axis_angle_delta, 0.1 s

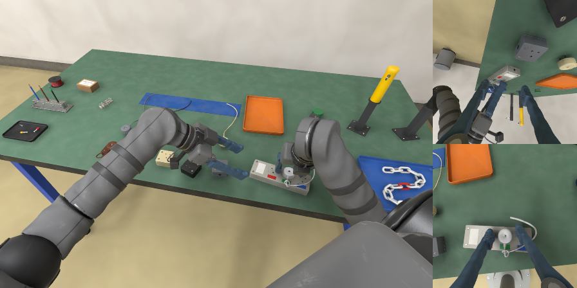R 354 -444 49, 32 -27 -91, -65 -76 0, 51. L 426 -305 94, -28 -72 -64, 91 -42 8, 76. Camera 90 -40 607, 60 -34 -72, -50 -87 0

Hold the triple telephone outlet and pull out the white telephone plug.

right position: 0.1 0.0 -0.5; rotation: -0.87 -0.45 -0.19 0.2
